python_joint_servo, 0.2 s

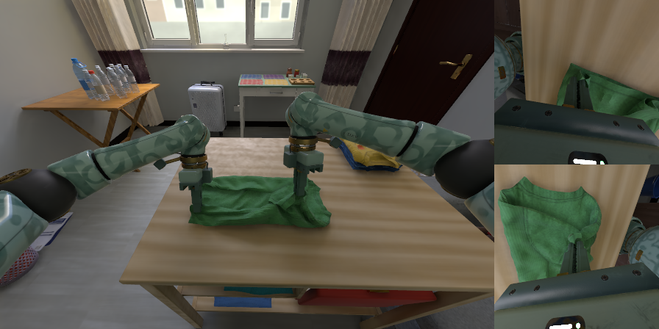R joints 108 26 -88 78 154 -133 -2, 552 -146 76, -33 -4 -94, -90 -28 33, 4. L joints 97 26 -80 79 153 -138 19, 529 142 31, -43 0 -90, 90 1 -43, 3. Torso joints 162. Base. Head 0 39. Camera 237 0 424, 78 0 -63, 0 -100 0
right.servo_j([1.888, 0.446, -1.537, 1.367, 2.683, -2.329, -0.038])
right.gripper.move(0.004)
left.servo_j([1.692, 0.451, -1.398, 1.381, 2.671, -2.414, 0.335])
left.gripper.move(0.003)
torso.move(0.162)
base.move(0.000, 0.000, 0.000)
head.move(-0.001, 0.680)

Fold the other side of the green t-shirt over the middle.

right.servo_j([1.882, 0.365, -1.575, 1.228, 2.722, -2.403, -0.095])
left.servo_j([1.692, 0.451, -1.398, 1.381, 2.672, -2.414, 0.335])
